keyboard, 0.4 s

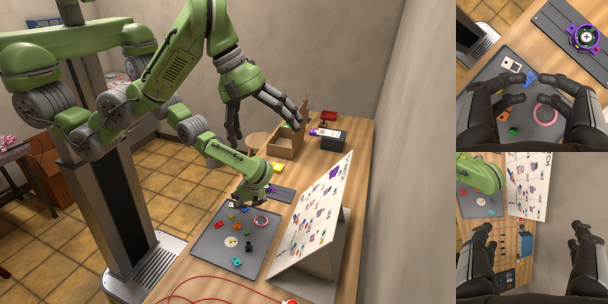R 64 262 497, 42 90 -9, 84 -42 -35, 126, tips 18 -74 147, 18 74 147, -18 74 147, -18 -74 147. L 39 694 738, -11 90 43, 97 0 23, 16, tips 18 16 131, 18 -16 131, -18 -16 130, -18 16 131. Base. Camera 748, -3 53 85, 100 5 0

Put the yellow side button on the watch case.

L> a19 r1 s8 i1 e31 x1
